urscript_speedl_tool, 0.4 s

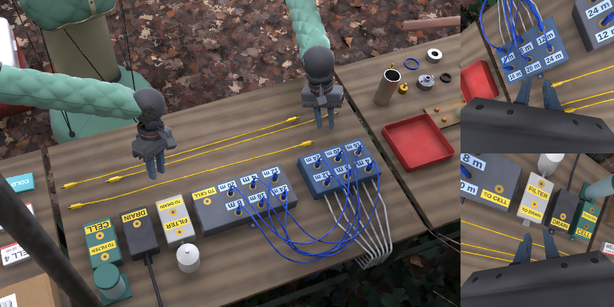R -178 1154 657, 4 92 -40, -57 -30 -76, 24. L 307 1155 825, 23 91 -34, -91 33 25, 24. Camera 1305, 2 85 53, 100 -2 0

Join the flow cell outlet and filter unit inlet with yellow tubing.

speedl(in_tool([-0.192, 0.148, 0.044, 0.09, -0.76, -0.99]), a=5) # right
rq_move(200) # right
speedl(in_tool([-0.004, 0.064, 0.015, -0.10, -0.74, 1.07]), a=5) # left
rq_move(200) # left
